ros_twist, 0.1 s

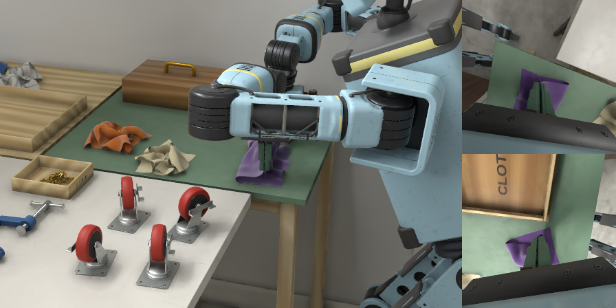R 396 -133 910, 0 0 -100, -97 -23 0, 1. L 363 75 911, 0 0 -100, 98 22 0, 2. Base. Camera -161 1634 1748, 33 -84 -44, -93 -37 1

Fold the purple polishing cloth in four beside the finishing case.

right_twist: {linear: {x: 0.024, y: 0.007, z: -0.005}, angular: {x: 0.00, y: 0.00, z: 0.00}}
right_gripper: {position: 0.000}
left_twist: {linear: {x: 0.024, y: 0.008, z: -0.005}, angular: {x: 0.00, y: 0.00, z: 0.00}}
left_gripper: {position: 0.000}
cmd_vel: {linear: {x: 0.000, y: 0.000}, angular: {z: 0.00}}
